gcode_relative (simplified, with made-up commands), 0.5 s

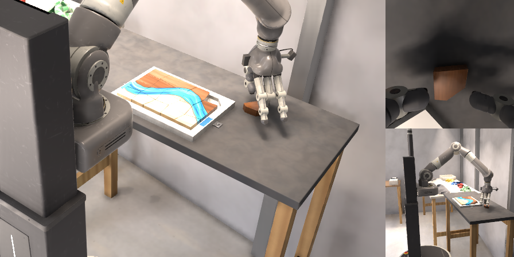R 610 -197 51, 0 1 -100, -62 -78 0, 47, tips 0 -36 158, 30 125 157, 0 34 160, -30 124 157. Base. Camera -679 -729 926, 70 40 -59, 55 -83 9

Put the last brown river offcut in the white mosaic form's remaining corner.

G91 G1 X0.1 Y-0.5 Z-23.5 A-0.7 B-0.2 C0.0 S47.7
